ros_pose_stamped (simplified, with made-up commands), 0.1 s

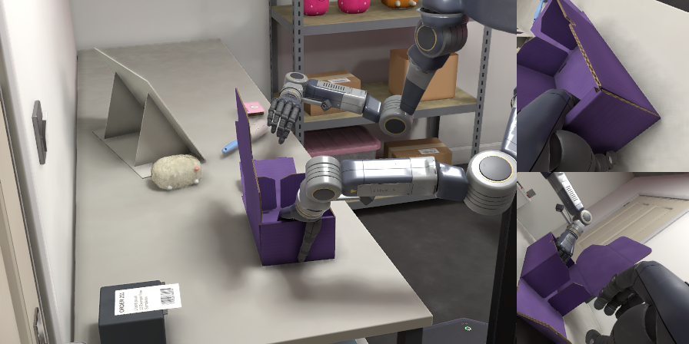R 479 -294 112, 53 54 -65, 13 71 69, 25, tips 15 27 124, 21 66 125, 4 68 125, -12 69 122, -27 71 109. L 592 128 21, 18 4 -98, 17 98 7, 6, tips 14 -37 124, 21 -58 125, 4 -57 125, -13 -57 122, -28 -66 109. Base. Camera 1058 1324 792, -27 -87 -41, -95 31 -3
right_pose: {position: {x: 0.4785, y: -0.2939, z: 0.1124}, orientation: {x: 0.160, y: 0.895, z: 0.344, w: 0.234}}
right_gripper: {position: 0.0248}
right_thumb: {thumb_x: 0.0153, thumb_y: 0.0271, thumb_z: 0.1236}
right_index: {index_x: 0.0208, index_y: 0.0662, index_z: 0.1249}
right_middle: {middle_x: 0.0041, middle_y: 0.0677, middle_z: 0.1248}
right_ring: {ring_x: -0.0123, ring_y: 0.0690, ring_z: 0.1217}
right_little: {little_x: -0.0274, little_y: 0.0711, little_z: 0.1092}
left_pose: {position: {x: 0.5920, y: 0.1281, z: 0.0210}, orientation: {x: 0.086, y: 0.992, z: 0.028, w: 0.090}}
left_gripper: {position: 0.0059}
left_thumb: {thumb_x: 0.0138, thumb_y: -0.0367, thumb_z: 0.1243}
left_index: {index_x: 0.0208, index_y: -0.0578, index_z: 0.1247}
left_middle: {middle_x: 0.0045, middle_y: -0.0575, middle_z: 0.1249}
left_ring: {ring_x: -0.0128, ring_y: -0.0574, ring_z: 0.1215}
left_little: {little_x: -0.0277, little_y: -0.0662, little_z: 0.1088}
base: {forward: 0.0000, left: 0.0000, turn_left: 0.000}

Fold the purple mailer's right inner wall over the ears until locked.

right_pose: {position: {x: 0.4810, y: -0.2935, z: 0.0902}, orientation: {x: 0.159, y: 0.895, z: 0.346, w: 0.233}}
right_gripper: {position: 0.0266}
right_thumb: {thumb_x: 0.0154, thumb_y: 0.0255, thumb_z: 0.1244}
right_index: {index_x: 0.0208, index_y: 0.0680, index_z: 0.1257}
right_middle: {middle_x: 0.0041, middle_y: 0.0685, middle_z: 0.1257}
right_ring: {ring_x: -0.0123, ring_y: 0.0689, ring_z: 0.1217}
right_little: {little_x: -0.0274, little_y: 0.0717, little_z: 0.1091}
left_pose: {position: {x: 0.5917, y: 0.1293, z: 0.0161}, orientation: {x: 0.086, y: 0.992, z: 0.030, w: 0.087}}
left_gripper: {position: 0.0000}
left_thumb: {thumb_x: 0.0146, thumb_y: -0.0419, thumb_z: 0.1229}
left_index: {index_x: 0.0207, index_y: -0.0563, index_z: 0.1243}
left_middle: {middle_x: 0.0037, middle_y: -0.0547, middle_z: 0.1236}
left_ring: {ring_x: -0.0127, ring_y: -0.0565, ring_z: 0.1213}
left_little: {little_x: -0.0276, little_y: -0.0664, little_z: 0.1087}
